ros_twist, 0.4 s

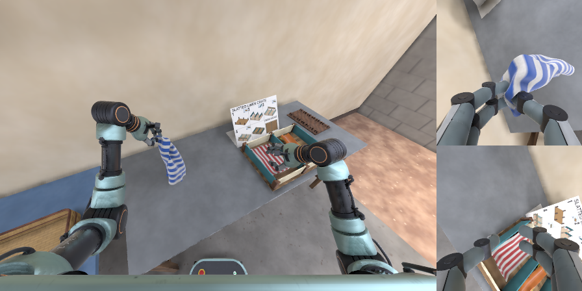R 516 -231 347, 52 33 -79, 83 -1 55, 26, tips 0 -22 146, 12 21 147, -12 21 147. L 590 272 397, 47 -15 -87, -88 0 -48, 0, tips 0 7 145, 12 -8 146, -12 -5 147. Base. Head 0 48. Camera 130 0 852, 67 0 -74, 0 -100 0

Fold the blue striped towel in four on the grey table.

right_twist: {linear: {x: 0.006, y: 0.013, z: -0.057}, angular: {x: 0.34, y: 0.09, z: 0.22}}
right_gripper: {position: 0.026}
right_thumb: {thumb_x: 0.000, thumb_y: 0.000, thumb_z: 0.000}
right_index: {index_x: 0.000, index_y: 0.000, index_z: 0.000}
right_middle: {middle_x: 0.000, middle_y: 0.000, middle_z: 0.000}
left_twist: {linear: {x: 0.120, y: -0.115, z: 0.113}, angular: {x: -0.03, y: -0.02, z: -0.01}}
left_gripper: {position: 0.000}
left_thumb: {thumb_x: 0.000, thumb_y: 0.000, thumb_z: 0.000}
left_index: {index_x: 0.000, index_y: 0.000, index_z: 0.000}
left_middle: {middle_x: 0.000, middle_y: 0.000, middle_z: 0.000}
cmd_vel: {linear: {x: 0.000, y: 0.000}, angular: {z: 0.000}}
head: {pan: 0.00, tilt: 0.00}
